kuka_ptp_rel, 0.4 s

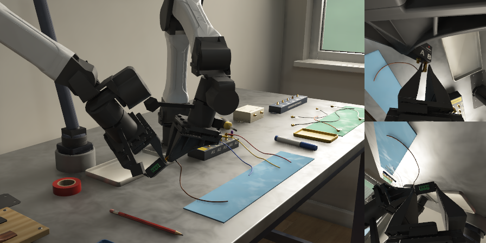R joints 49 -3 129 21 61 -98, 276 13 70, -5 67 -74, -44 -68 -59, 44. L joints 30 8 112 65 73 91, 259 80 71, -22 -20 -95, -87 48 10, 14. Camera 920 -605 417, -65 71 -27, 74 67 0

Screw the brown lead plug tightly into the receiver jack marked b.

R: PTP_REL {A1 0.00, A2 0.00, A3 0.00, A4 0.11, A5 -0.07, A6 -0.01}
R: GRIP(34.5)
L: PTP_REL {A1 -0.01, A2 -4.39, A3 4.75, A4 -6.95, A5 -0.11, A6 -6.76}
L: GRIP(2.2)
